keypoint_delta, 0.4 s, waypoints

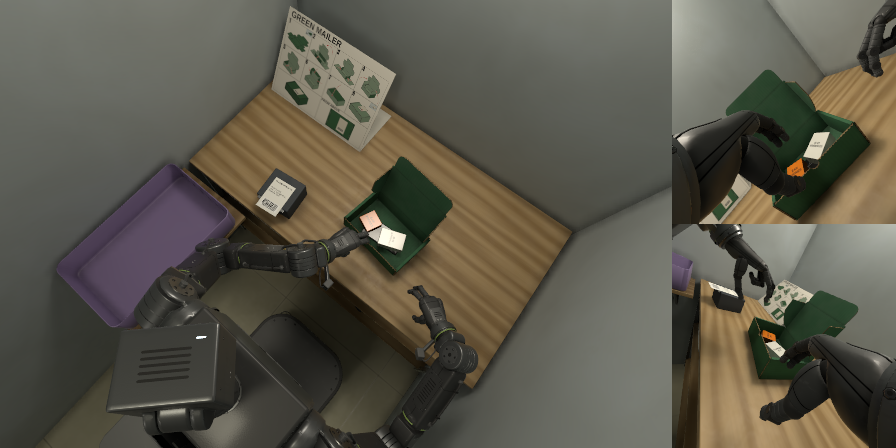R 224 1077 121, -28 92 26, -9 -30 95, 60, tips 12 3 105, 20 75 106, 5 76 105, -8 34 55, -18 33 51. L 63 1038 278, 32 93 19, -79 37 -49, 50, tips 13 -8 105, 20 -70 105, 5 -70 105, -9 -34 55, -18 -33 50. Base. Camera 1223, 1 95 32, 100 -1 0

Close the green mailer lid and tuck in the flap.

R506507564502501498507498507t500499500i501500500m500500499r500500499l500500500 L525453526514496508498499500t500493500i500504500m500504500r500500500l500500499 B500500500
